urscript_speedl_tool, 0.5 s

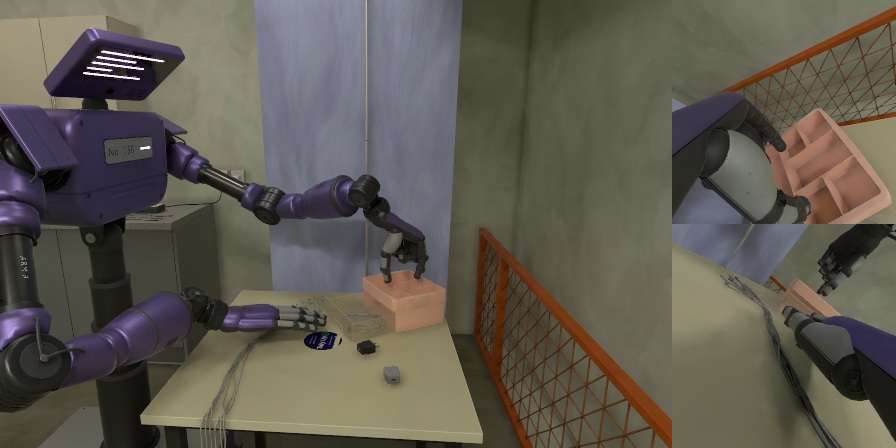R -207 731 1295, 35 93 14, 85 -37 37, 52, tips 97 182 130, 46 251 169, 8 268 178, -30 253 170, -70 215 149. L 227 529 1457, -4 100 1, -92 -3 -39, 61, tips 26 -22 218, 27 -141 219, 11 -76 130, -17 -70 116, -38 -68 105. Camera 1430, 0 23 97, 100 2 0

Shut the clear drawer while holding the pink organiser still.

speedl(in_tool([0.000, -0.001, 0.002, 0.00, 0.00, 0.00]), a=5) # right
rq_move(176) # right
set_thumb([0.000, 0.000, 0.000]) # right
set_index([0.000, 0.000, 0.000]) # right
set_middle([0.000, 0.000, 0.000]) # right
set_ring([0.000, 0.000, 0.000]) # right
set_little([0.000, 0.000, 0.000]) # right
speedl(in_tool([0.004, -0.002, 0.074, 0.00, 0.00, 0.00]), a=5) # left
rq_move(163) # left
set_thumb([0.000, 0.000, 0.000]) # left
set_index([0.000, 0.000, 0.000]) # left
set_middle([0.000, 0.000, 0.000]) # left
set_ring([0.000, 0.000, 0.000]) # left
set_little([0.000, 0.000, 0.000]) # left
